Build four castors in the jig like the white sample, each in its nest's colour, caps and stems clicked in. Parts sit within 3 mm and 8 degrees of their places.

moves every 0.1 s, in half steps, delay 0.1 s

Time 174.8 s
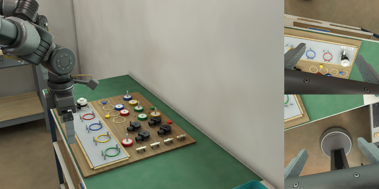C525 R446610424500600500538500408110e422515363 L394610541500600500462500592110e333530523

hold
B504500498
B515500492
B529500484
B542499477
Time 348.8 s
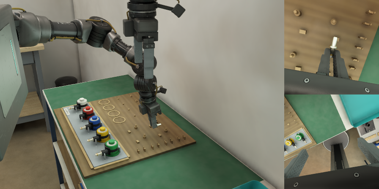C525 R501561418500600500520500402110e465467363 L510664519516598508543500410009e454563540

L381488535
L382488537
L383488534
L383488534
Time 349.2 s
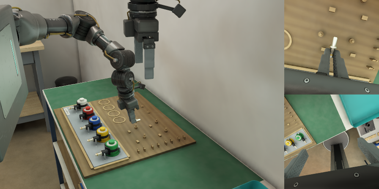C525 R501561417500600500520500402110e465467363 L487661526516598508543500410009e435559553

L384488531
L383488534
L383488534
L383488534
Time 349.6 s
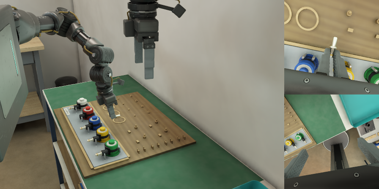C525 R501561417500600500520500402110e465467363 L464659532516598508543500410009e413557561

L385488533
L383488534
L385488533
L383488534
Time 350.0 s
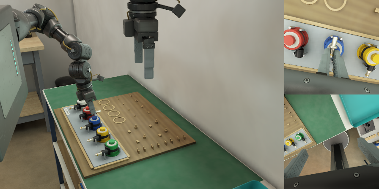C525 R501561417500600500520500402110e465467363 L441657539516598508543500410009e388553564

L390490530e369472476
L402498529500498500500e387480471
L433518518
L460538513
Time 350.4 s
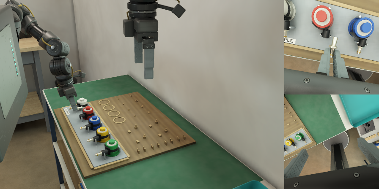C525 R501561417500600500520500402110e465467363 L419655545516598508544500410009e363548560

L487554509
L499558507
L504552503e555512517
L503542501e549508513
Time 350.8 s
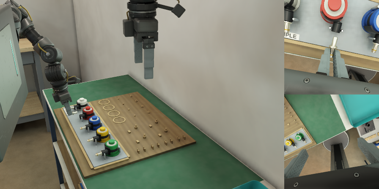C525 R501561417500600500520500402110e465467363 L414664547515599508544500410009e364549560

L499524498
L502508499
L500500500
hold
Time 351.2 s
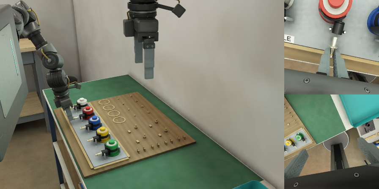C525 R501561417500600500520500402110e465467363 L414670548516598508544500410009e371550562

hold
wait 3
L502498499
hold
hold
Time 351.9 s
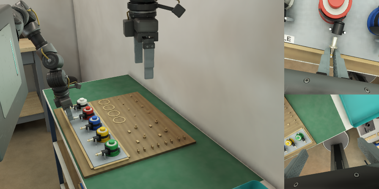C525 R501561417500600500520500402110e465467363 L415670548516598508544500410009e371550562

hold
L505500502
L511500504
L517500507
L517500507
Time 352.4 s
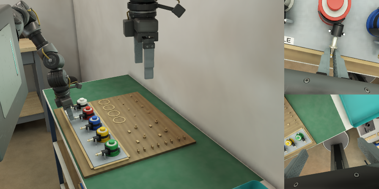C525 R501561417500600500520500402110e465467363 L416670548516598508544500410009e371550562

L512500505
hold
L503498501
hold
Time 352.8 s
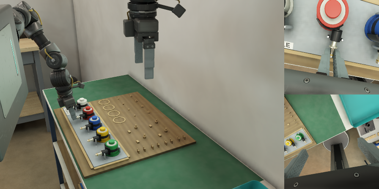C525 R501561417500600500520500402110e465467363 L418670549516598508544500410009e373551562

hold
L507500501500498500500
L515500504500496500500
L522500509501496497500
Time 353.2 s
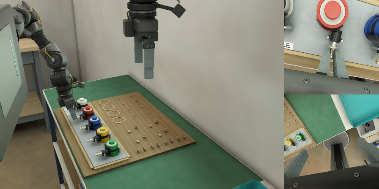C525 R501561417500600500520500402110e465467363 L418670549516598508544500410009e373551562

L526498512504498494500
L529498513504500491500
L535498516
L533500517504500491500
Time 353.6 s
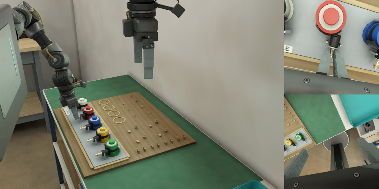C525 R500561417500600500520500402110e465467363 L421670550516598509546500411009e374551562

L532500515
R509502505 L523502511504500494500
R508502503 L512502507501502497500
L504502503500504500500
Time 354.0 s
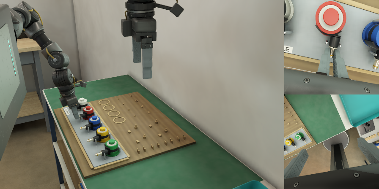C525 R500561417500600500520500402110e465467363 L421669550517598509546500411009e375551562

L497502499501504502500
R504502503 L497502499500504500500
L497502499
hold
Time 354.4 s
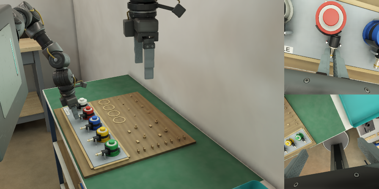C525 R501561417500600500520500402110e465467363 L421670550516598508544501410009e375551562

R499500503
L499500498
L497500499
L495500498
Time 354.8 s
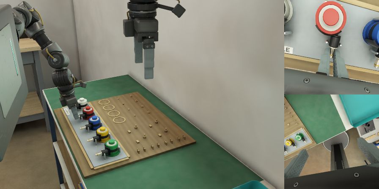C525 R501561417500600500520500402110e465467363 L420670550516598508544500410009e374551562

hold
R498498496 L498500496
hold
hold
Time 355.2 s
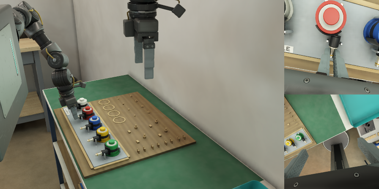C525 R501561417500600500520500402110e465467363 L420670550516598508543500410009e374551562

hold
R500500500 L500500500
L502500499498500501511
hold
hold
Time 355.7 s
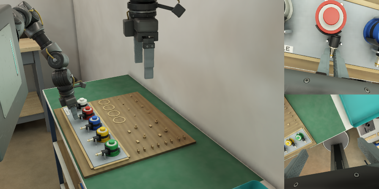C525 R501561417500600500520500402110e465467363 L420670550516598507544500410017e374551562

L501500502
L501498502
L500486500
L496470497
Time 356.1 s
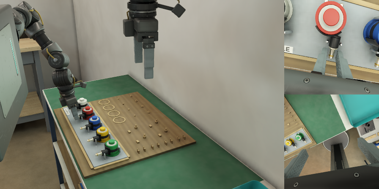C525 R501561417500600500520500402110e465467363 L420670550516599507544500410020e374551562

L495440498
L496418502501500502540
L503406519497500508540
L510410538494500514540
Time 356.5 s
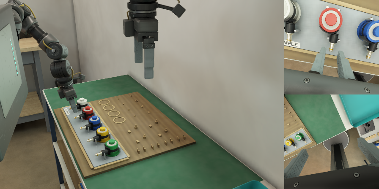C525 R501561417500600500520500402110e465467363 L419657550515599507544500410033e366547561

L518416554491500518530
L520426557490498521500
L516444546493498517500
L512462530495500512500
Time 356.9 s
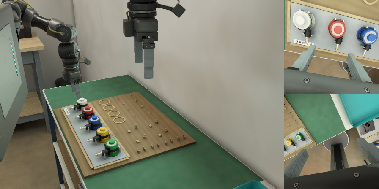C525 R501561417500600500520500402110e465467363 L422641560504600502544500410070e365545560

L504480513
L502492504499500503500
hold
hold
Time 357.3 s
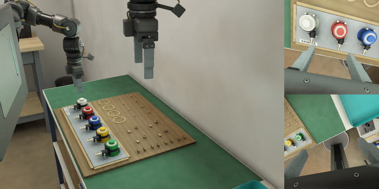C525 R501561417500600500520500402110e465467363 L423638563500600500544500410070e368545561

hold
hold
hold
hold
hold
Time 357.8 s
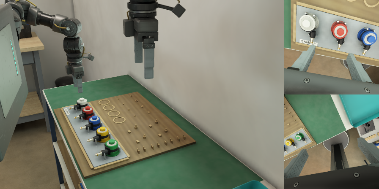C525 R501561417500600500520500402110e465467363 L423638563500600500544500410070e368545561

hold
hold
hold
hold
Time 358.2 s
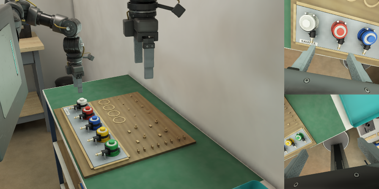C525 R501561417500600500520500402110e465467363 L423638563500600500544500410070e368545561

hold
hold
hold
hold
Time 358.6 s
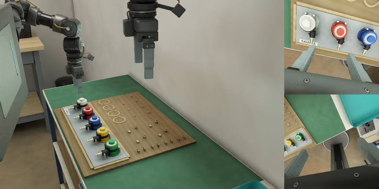C525 R501561417500600500520500402110e465467363 L423638563500600500544500410070e368545561

done
